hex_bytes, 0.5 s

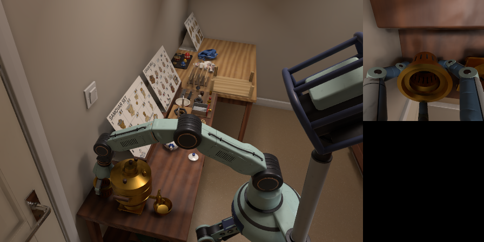R -296 986 785, -13 99 0, 74 10 -67, 66, tips 0 -38 145, 36 21 146, -37 21 146. Base. Camera 1039, 4 61 79, 100 -6 0

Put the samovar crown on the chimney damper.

80C7B55F4800800800A478007B181D84984F83F7BD85683C800800800
